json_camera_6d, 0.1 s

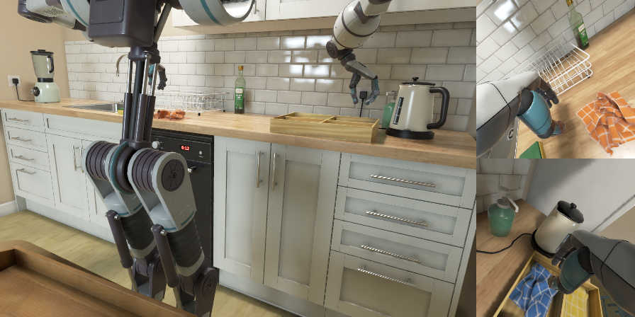R 535 -252 1327, -3 97 25, 88 14 -46, 28, tips 22 34 153, 30 82 155, 6 82 154. L -442 -393 1678, -3 97 25, -47 21 -86, 45, tips 22 -25 153, 30 -91 154, 5 -91 155. Base. Camera 1128, 3 -97 -25
{"right": {"position": [0.535, -0.252, 1.327], "rotation": [0.482, -0.204, 0.852, 0.876, 0.140, -0.462], "gripper": 0.028, "thumb": [0.022, 0.034, 0.153], "index": [0.030, 0.082, 0.155], "middle": [0.006, 0.082, 0.154]}, "left": {"position": [-0.442, -0.393, 1.678], "rotation": [0.882, 0.149, -0.447, -0.470, 0.209, -0.858], "gripper": 0.045, "thumb": [0.022, -0.025, 0.153], "index": [0.030, -0.091, 0.154], "middle": [0.005, -0.091, 0.155]}, "base": [0.000, 0.000, 0.000]}

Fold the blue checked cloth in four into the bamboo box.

{"right": {"position": [0.531, -0.251, 1.328], "rotation": [0.443, -0.211, 0.871, 0.896, 0.131, -0.424], "gripper": 0.028, "thumb": [0.022, 0.033, 0.153], "index": [0.030, 0.083, 0.155], "middle": [0.006, 0.082, 0.154]}, "left": {"position": [-0.443, -0.393, 1.678], "rotation": [0.882, 0.149, -0.447, -0.470, 0.210, -0.858], "gripper": 0.046, "thumb": [0.022, -0.025, 0.153], "index": [0.030, -0.091, 0.154], "middle": [0.005, -0.091, 0.154]}, "base": [0.000, 0.000, 0.000]}
